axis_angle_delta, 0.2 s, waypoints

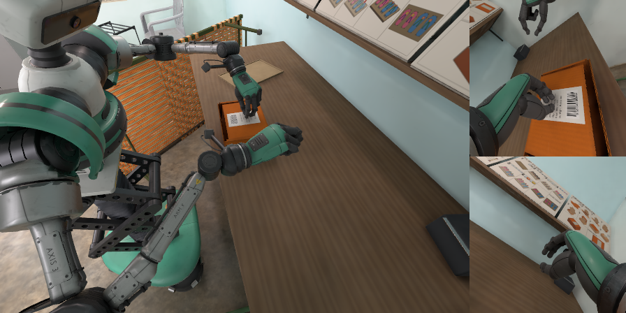R 568 -217 981, 76 12 -64, 63 9 77, 16, tips 15 31 124, 23 62 125, 6 63 125, -10 40 66, -21 39 59. L 531 46 901, 4 -12 -99, -34 93 -12, 6, tips 15 -36 124, 24 -57 125, 6 -57 125, -10 -40 66, -21 -39 60. Base. Camera 354 -552 1369, 13 65 -75, 97 -25 -4

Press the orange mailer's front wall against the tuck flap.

right position: -0.1 0.0 0.1; rotation: -0.50 -0.85 -0.17 0.1; gripper: 1.7; thumb: 0.0 0.0 0.0; index: 0.0 0.0 0.0; middle: 0.0 0.0 0.0; ring: 0.0 0.0 0.0; little: 0.1 0.0 0.0
left position: -1.8 0.2 -0.1; rotation: -0.82 -0.54 0.18 0.2; gripper: 0.7; thumb: 0.0 0.1 0.0; index: 0.0 0.0 0.0; middle: 0.0 0.1 0.0; little: 0.0 0.0 -0.1
base: 0.0 0.0 0.0
